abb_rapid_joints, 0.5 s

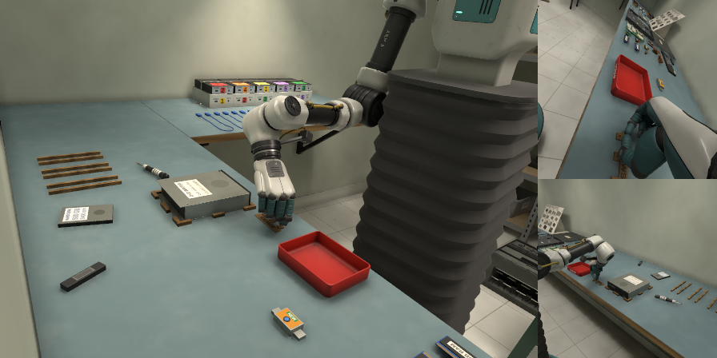R joints 10 3 87 40 -81 -66, 440 -145 812, 2 5 -100, 41 91 5, 0, tips 18 37 106, 19 52 107, 7 45 64, -10 42 57, -21 38 54. Torso joints 456. Base. Camera 978 338 1226, -66 -64 -40, -72 68 9
MoveAbsJ [10.3,3.4,87.3,39.7,-81.1,-66.5], vmax, fine, tool0;
g_MoveTo 0.0;
Set_thumb [18.4,37.2,105.9];
Set_index [19.1,52.1,107.3];
Set_middle [6.7,44.9,64.5];
Set_ring [-9.7,41.9,57.4];
Set_little [-21.5,38.4,53.7];
Set_torso [456.4];
Set_base [0.0,0.0,0.0];

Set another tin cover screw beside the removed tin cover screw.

MoveAbsJ [9.6,3.1,87.4,39.5,-80.6,-66.8], vmax, fine, tool0;
Set_thumb [18.3,38.9,104.9];
Set_index [19.3,49.9,106.1];
Set_ring [-9.8,42.1,57.1];
Set_little [-21.1,38.4,54.0];
Set_base [0.0,-0.1,0.0];
